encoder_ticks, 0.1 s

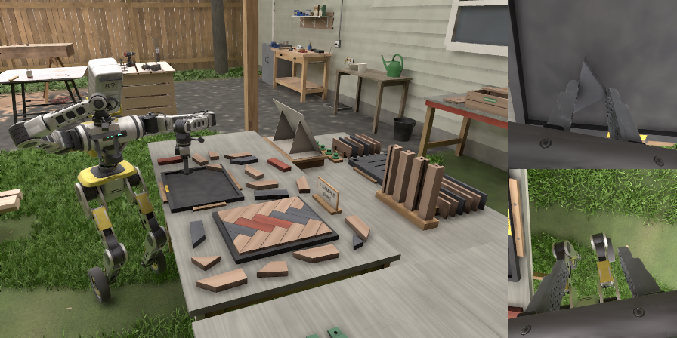R joints 120 35 -83 98 -61 109 -111, 381 -129 238, -1 0 -100, 0 -100 0, 60. L joints 94 53 -83 114 -83 99 123, 396 208 72, 0 -1 -100, 88 -47 1, 33. Torso joints 282. Base. Camera 1747 -557 749, -68 60 -41, 66 75 -1
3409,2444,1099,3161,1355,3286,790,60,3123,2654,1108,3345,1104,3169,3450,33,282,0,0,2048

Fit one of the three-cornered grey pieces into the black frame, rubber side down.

3407,2446,1098,3160,1353,3285,787,60,3123,2651,1107,3341,1104,3172,3449,23,282,-37,-1,2098
